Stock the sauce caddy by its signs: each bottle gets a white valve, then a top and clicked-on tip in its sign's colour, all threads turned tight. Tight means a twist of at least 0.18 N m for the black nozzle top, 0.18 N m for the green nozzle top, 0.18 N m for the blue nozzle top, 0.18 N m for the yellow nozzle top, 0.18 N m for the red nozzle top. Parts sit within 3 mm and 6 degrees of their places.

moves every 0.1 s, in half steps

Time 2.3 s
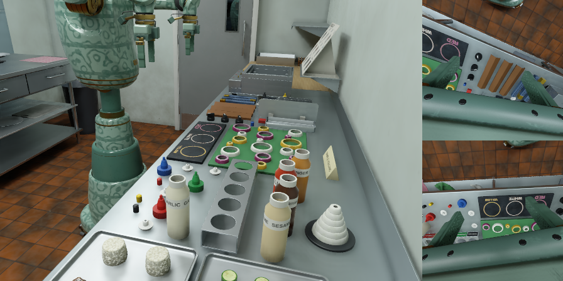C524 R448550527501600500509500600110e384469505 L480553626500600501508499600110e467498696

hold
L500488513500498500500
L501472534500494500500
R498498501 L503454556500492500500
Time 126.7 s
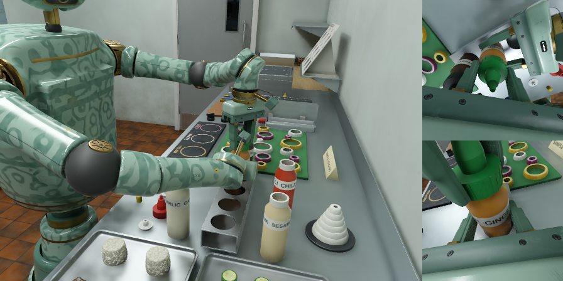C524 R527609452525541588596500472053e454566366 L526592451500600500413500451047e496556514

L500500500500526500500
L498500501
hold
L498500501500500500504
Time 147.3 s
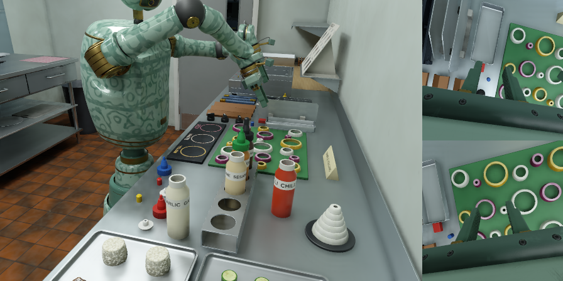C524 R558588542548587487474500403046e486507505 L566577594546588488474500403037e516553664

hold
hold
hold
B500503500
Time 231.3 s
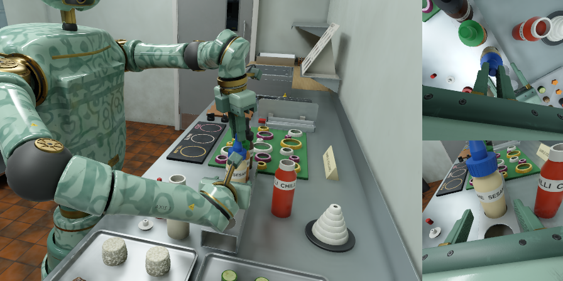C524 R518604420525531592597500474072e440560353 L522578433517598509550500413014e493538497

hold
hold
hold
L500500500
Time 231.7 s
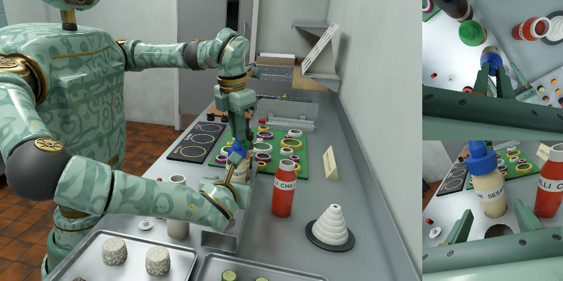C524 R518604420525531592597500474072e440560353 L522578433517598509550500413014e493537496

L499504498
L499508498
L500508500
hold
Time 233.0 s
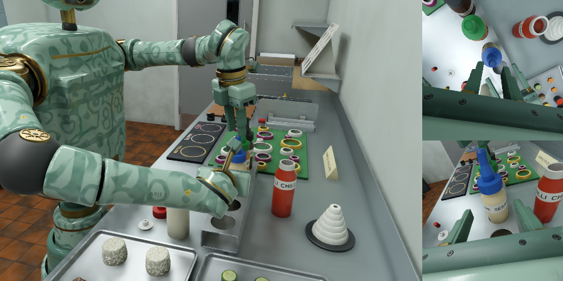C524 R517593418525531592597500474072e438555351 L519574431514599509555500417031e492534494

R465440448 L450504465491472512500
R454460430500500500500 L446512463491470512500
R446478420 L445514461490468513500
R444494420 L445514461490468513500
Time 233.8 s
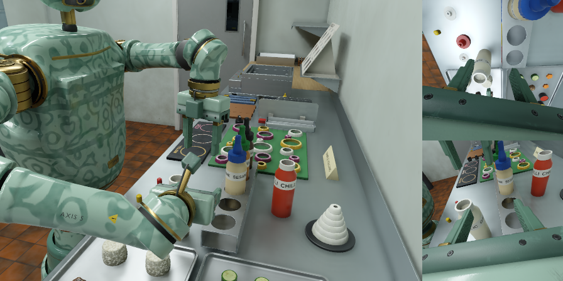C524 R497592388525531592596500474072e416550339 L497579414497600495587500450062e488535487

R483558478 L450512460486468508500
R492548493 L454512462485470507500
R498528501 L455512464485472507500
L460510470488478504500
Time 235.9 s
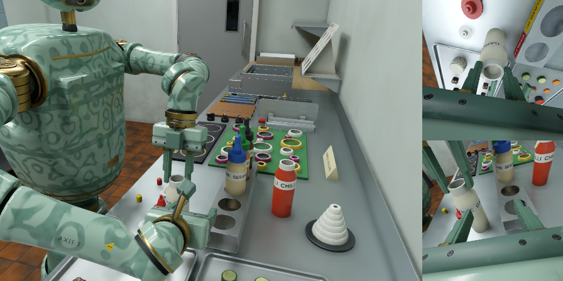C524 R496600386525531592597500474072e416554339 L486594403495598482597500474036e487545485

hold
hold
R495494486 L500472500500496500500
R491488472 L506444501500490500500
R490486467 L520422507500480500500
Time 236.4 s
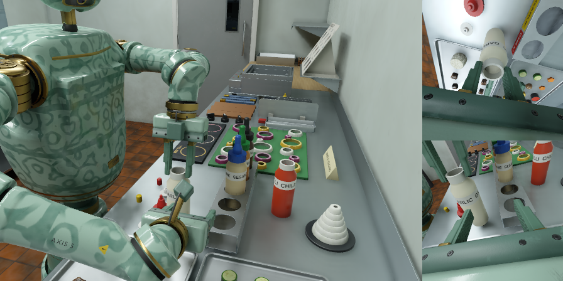C524 R495599382525531592597500474072e415554339 L487587403496598481598500479036e487542485

R491490472 L538414516500470500500
R495494486 L558430523500464500500
L569454528502462499500
R498498501 L577470529502462499500
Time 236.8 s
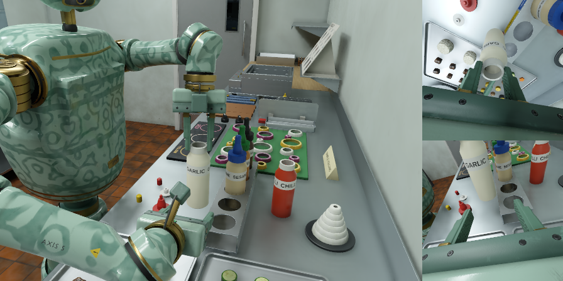C524 R494598380525531592597500474072e414553339 L500574408501598482600500505036e488532488

L579478530500462500500
L579486530499462498500
L572496528499466498500
L547514519500476500500
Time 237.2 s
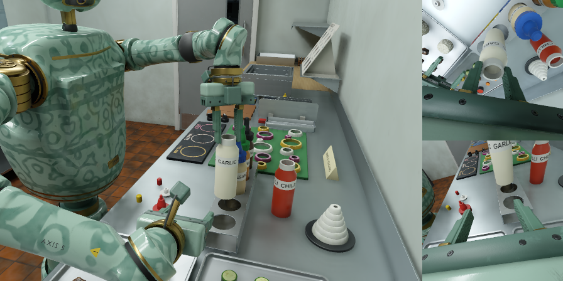C524 R494598380525531592597500474072e414553339 L515573414506598482595500531036e490530492

L524530512500488500500
L506524505500496500500
hold
hold
hold
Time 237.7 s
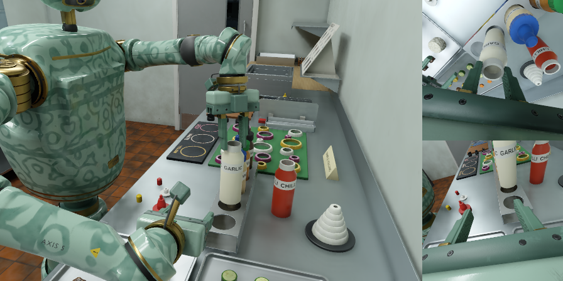C524 R494598380525531592597500474072e414553339 L517577415506598482594500534036e491533493

hold
hold
L497496500
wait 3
L498500504
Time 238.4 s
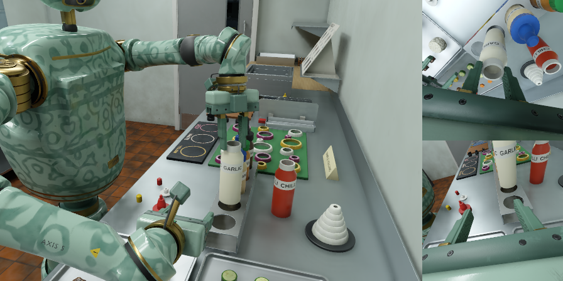C524 R494598380525531592597500474072e414553339 L517577415506598482594500534036e490533492

L496504505
L496510505
L498516504
L500518503
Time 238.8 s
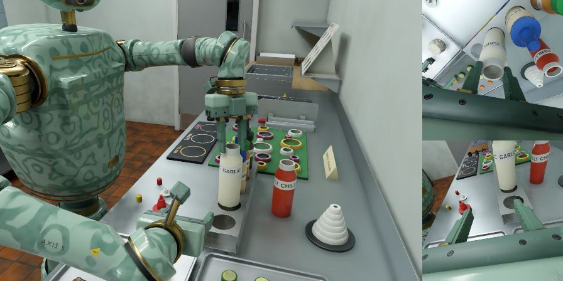C524 R494598380525531592597500474072e414553339 L517579416506598482594500534036e491534494

L498516501
L498510501
L498502501
hold
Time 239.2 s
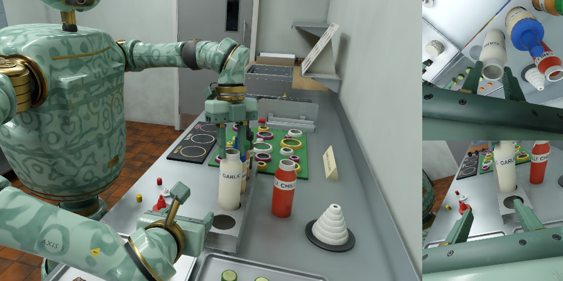C524 R494598380525531592597500474072e414553339 L517582416506598482594500534036e492536494

hold
L498512501
L498528501
L498536501
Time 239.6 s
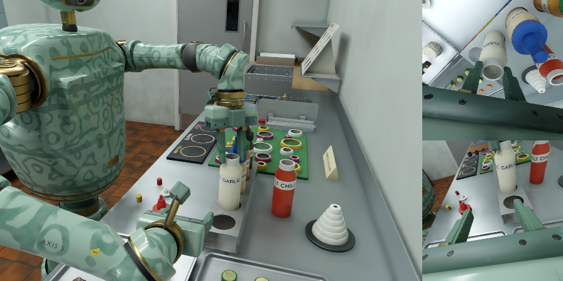C524 R494598380525531592597500474072e414553339 L517586416506598482594500534036e492538494

L498532501
L498526501
L498516501
L498506501
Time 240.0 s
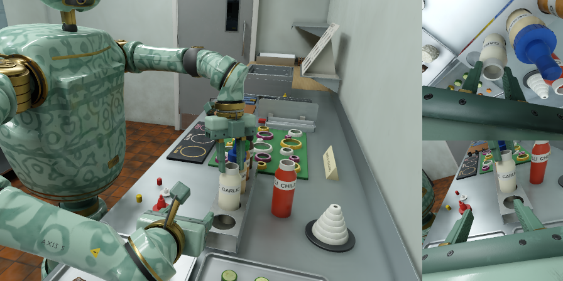C524 R494598380525531592597500474072e414553339 L517592416506598482594500534036e492541494

hold
hold
L498498501500500500520
hold
hold
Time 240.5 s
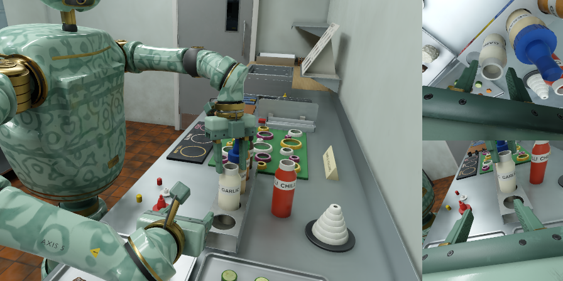C524 R494598380525531592597500474072e414553339 L517592416506598482594500534056e492542494

hold
R500500500 L498486501
L498464501
L481458512500498500500
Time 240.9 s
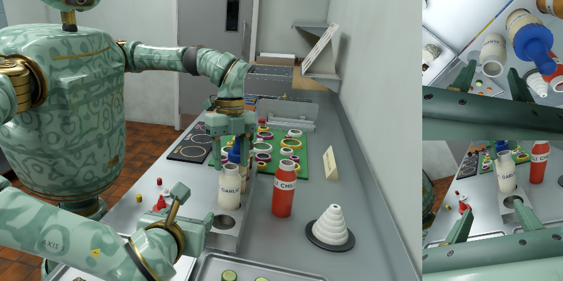C524 R494598380525531592597500474072e414553339 L517589416506598482594500534056e492540495

L453476531500496500500e518472547
L430496551500494500500
L418510560500492500500
L413518561500492500478
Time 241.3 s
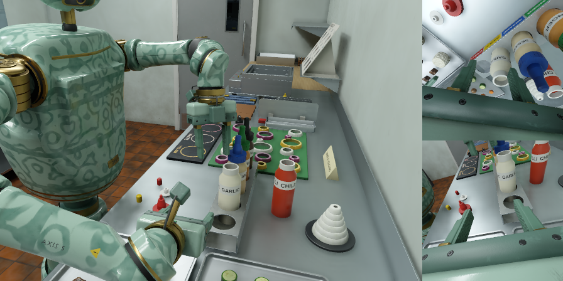C524 R494598380525531592597500474072e414553339 L504587424508598482593499538056e497535506

L412520560501492502500
L412522560501492502500
L413526561501492502500
L418538558501492502500
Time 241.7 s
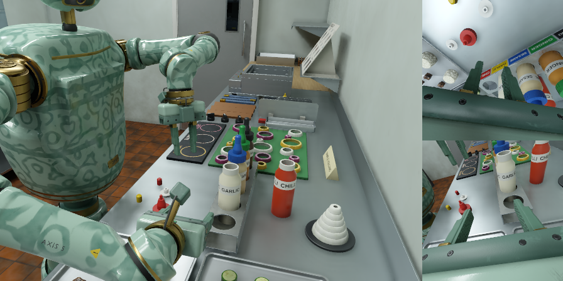C524 R494598380525531592597500474072e414553339 L486591436509598482590499543034e499532516

L428556550502492503500
L442574539502492503500
L461586528501494502500
L477582515498496501500
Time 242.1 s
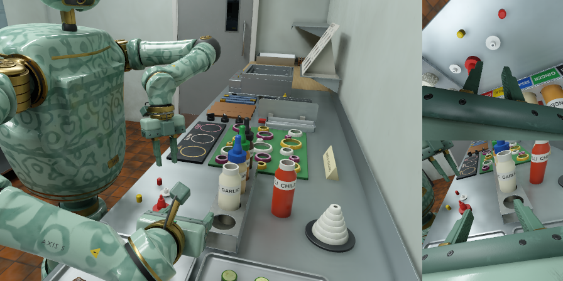C524 R494598380525531592597500474072e414553339 L474606445510598484588499548034e500538517

L488566507498496501500
L495544504e499536496
L498518501e500520500
Le499506498
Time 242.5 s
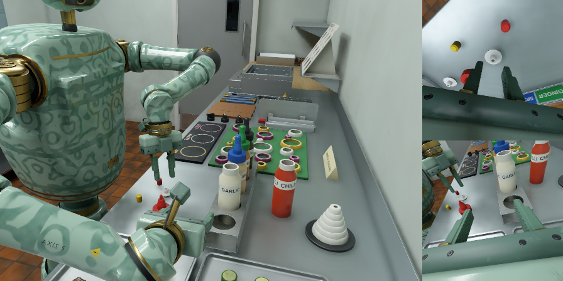C524 R494598380525531592597500474072e414553339 L473616446510598483587500550034e500545517

hold
hold
L502520499
L504538495
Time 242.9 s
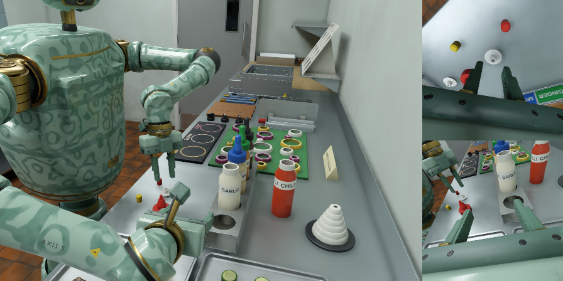C524 R494598380525531592597500474072e414553339 L473618445510598483587500550034e500546516

L502546493
L502540493
L500526497
L500508500
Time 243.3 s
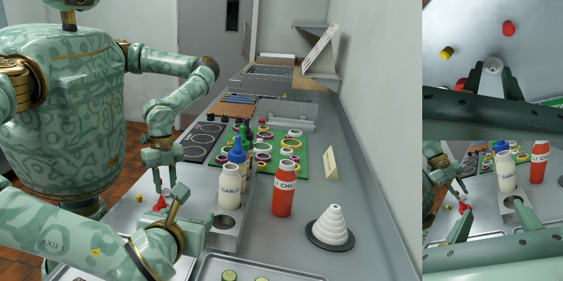C524 R494598380525531592597500474072e414553339 L474626444509598483587500550034e499552515

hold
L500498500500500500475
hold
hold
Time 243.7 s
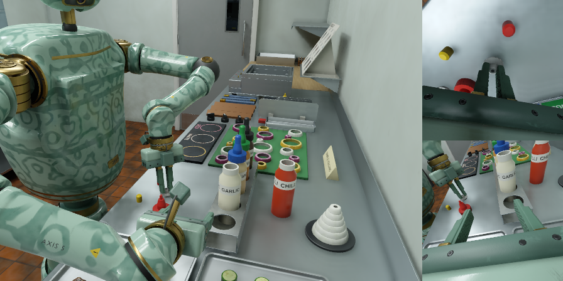C524 R494598380525531592597500474072e414553339 L474626444509598483587500550013e499553515

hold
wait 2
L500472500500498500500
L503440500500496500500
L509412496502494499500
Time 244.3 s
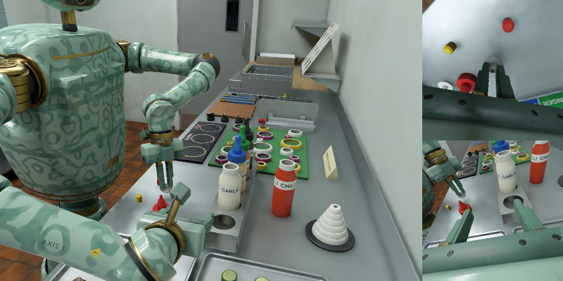C524 R494598380525531592597500474072e414553339 L474620444510598483586500551013e500548516

L517398489502494499500
L533396477500492500500e495434496
L548404468501490502500
L563420457501488502500
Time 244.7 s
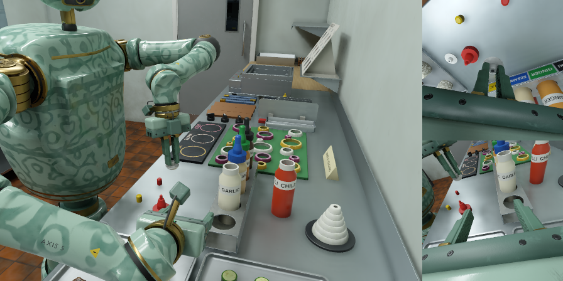C524 R494598380525531592597500474072e414553339 L480599440510598485583500556013e499534515

L574432448500488500500
L583444441499488498500
L588452440499488498500
L586456442499488498500
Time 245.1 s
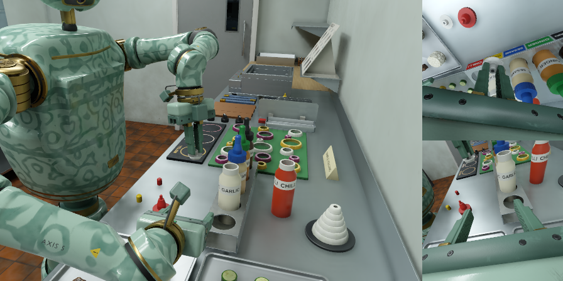C524 R494598380525531592597500474072e414553339 L497586428511598486578500563013e496529508

L586458442499488498500
L586462442500488497500
L577476446499488496500
L552502465
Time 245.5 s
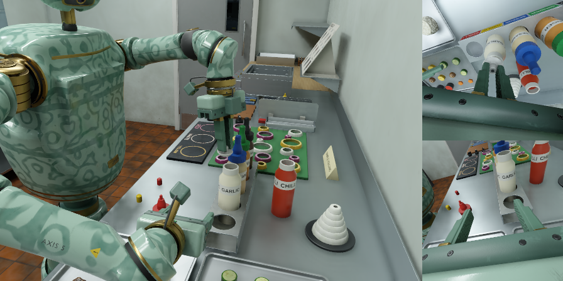C524 R494598380525531592597500474072e414553339 L515579416512598487572500569013e490529493

L523524485
L510522497
L503510500500498500500
hold
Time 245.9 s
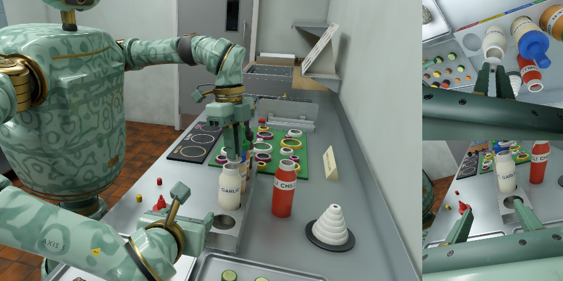C524 R494598380525531592597500474072e414553339 L519582414513598487571500570013e489532490

L497500500
hold
hold
L495502506
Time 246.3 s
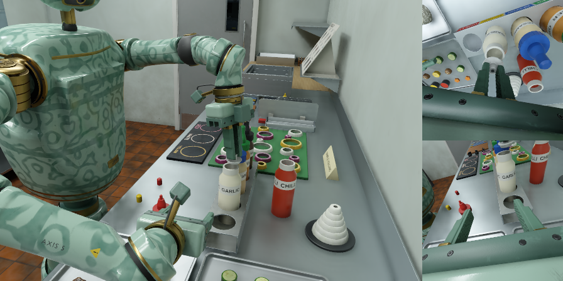C524 R494598380525531592597500474072e414553339 L518582414513598487571500571013e489532490

L489508511
L490514510
L496518505
L498520501
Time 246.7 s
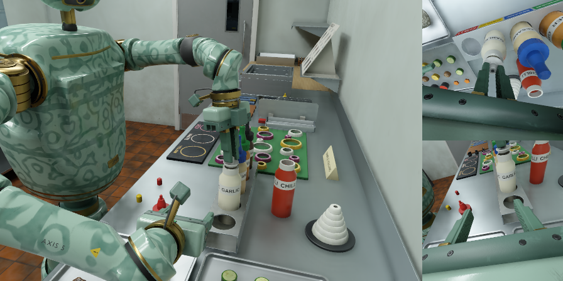C524 R494598380525531592597500474072e414553339 L517586416513598487571500571013e490533493

L497520500
L498512501
hold
hold
hold
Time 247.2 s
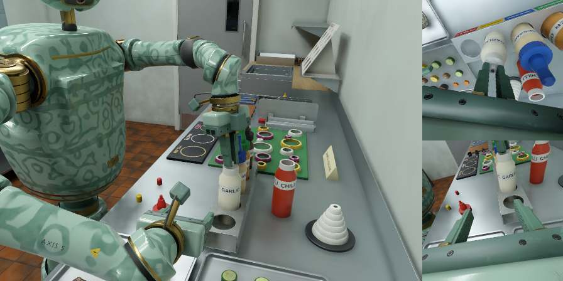C524 R494598380525531592597500474072e414553339 L517588416513598487571500571013e491534493

L500500500500500500517
hold
hold
hold
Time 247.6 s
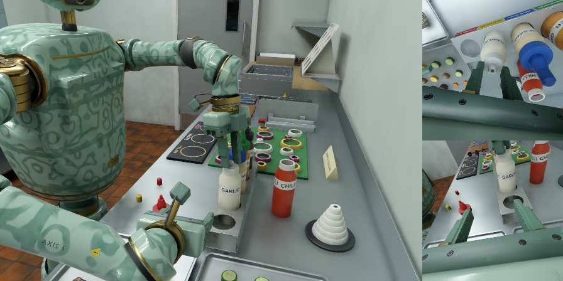C524 R494598380525531592597500474072e414553339 L517588416513598487571500571030e491535493

R497484502 L498486501
R494460502 L498464501
R472454506 L494442502
R438466517 L484430505
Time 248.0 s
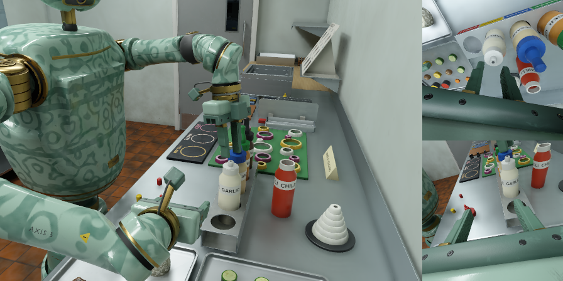C524 R490591381525531592596500474072e410551337 L516579416513598487571500571030e490531493

R420484521 L463444511
R426494519500500500500 L433482518
R450500513 L426512522
R478500507 L437518520
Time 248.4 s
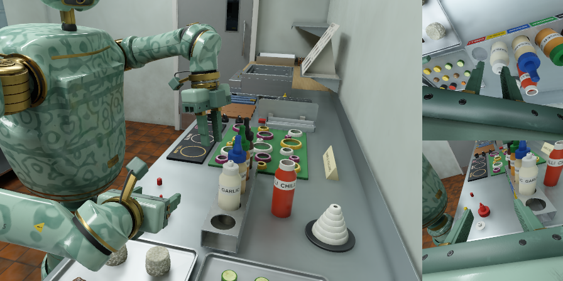C524 R477590384525531592596500473072e396549335 L503576419514598487571500571030e491525498

L460512513
R500500500 L482506506
hold
hold
hold
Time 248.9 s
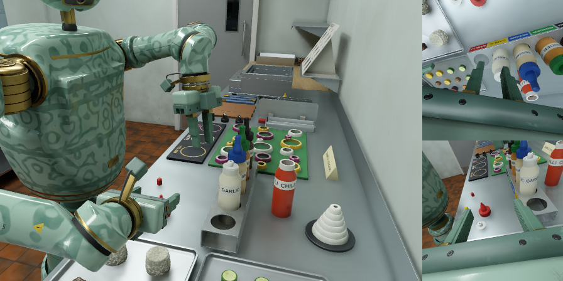C524 R477590384525531592596500474072e395549335 L500578420514598487571500571030e492524500

B500502500
B500506500
B500513500
B501521500
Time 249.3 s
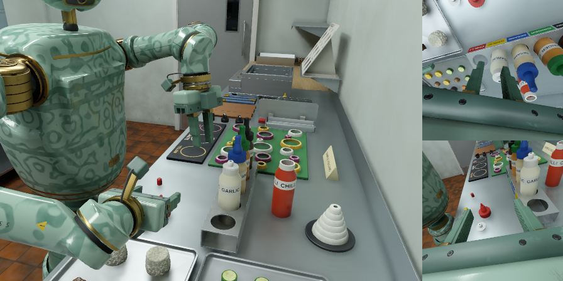C524 R478590386525531592596500474072e396549338 L500578422513598487571500571030e493524502

B501528500
B501535499
B501541499
B501547500
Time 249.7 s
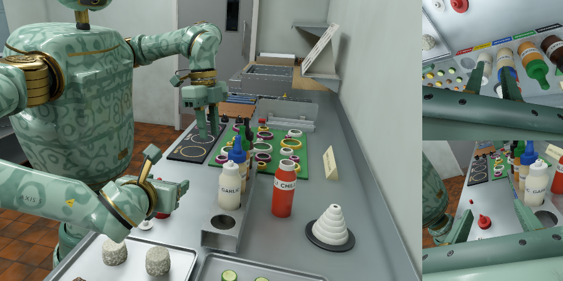C524 R482590400525531592596500474072e400549351 L504578436513598487571500571030e497524516

L500498503 B501552500
B501558500
B501562499
B501565499
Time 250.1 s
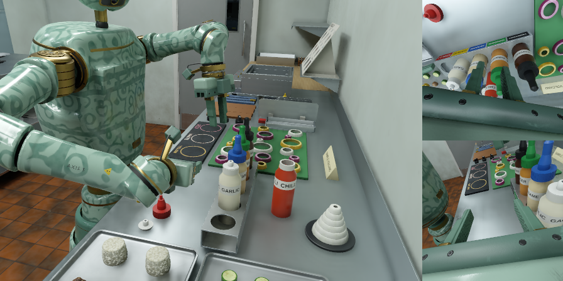C524 R488590423525531592596500474072e406549374 L511578459513598487571500571030e503524538

B502568499
B502571500
B501572500
B501573500
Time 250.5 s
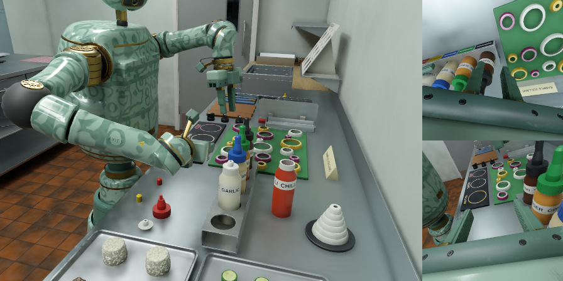C524 R496590451525531592596500473072e414549403 L519578487513598487571500570030e511524567

B502573499
B502572499
B502571499
B501570499
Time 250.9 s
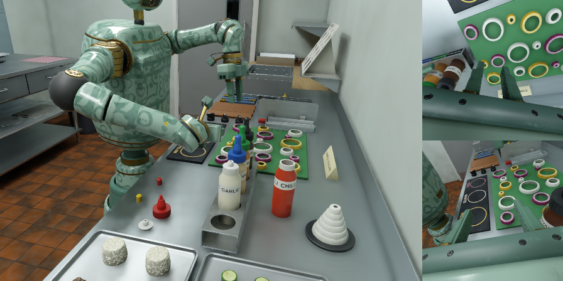C524 R505590480526531592596500473072e423549432 L527578516513598487571500570030e520524596

B501565500
B501562500
B502558500
B501554499
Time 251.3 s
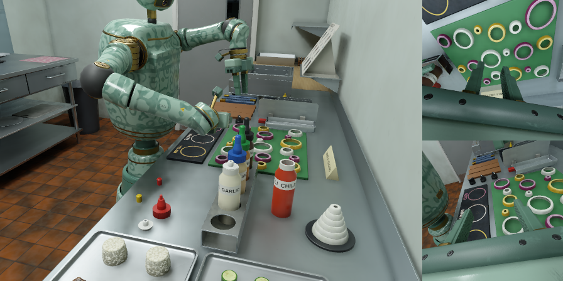C524 R512590506526531592596500473072e430549458 L535577542513598487571500570030e527524621

B501549500
B501542500
B501535500
B501529499
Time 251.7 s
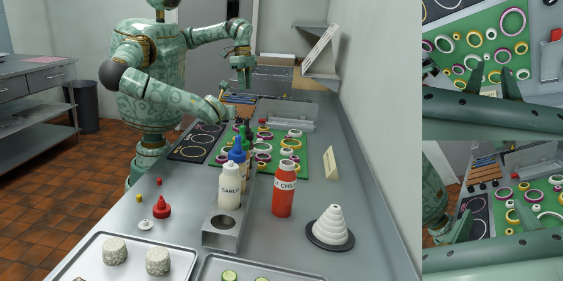C524 R517590524526531592596500473072e435549476 L540577560513598486571500570030e533524639

B500522500
B500515500
B500508500
hold
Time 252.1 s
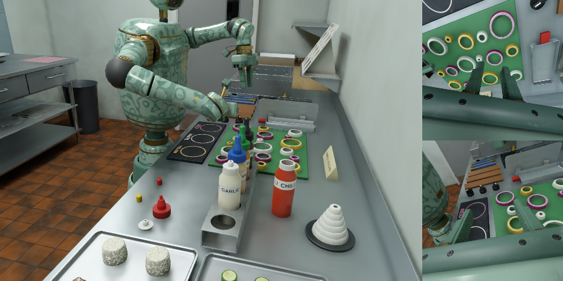C524 R519590531526531592596500473072e437549482 L542577567513598486571500570030e535524646

hold
hold
hold
L502498506500498500500
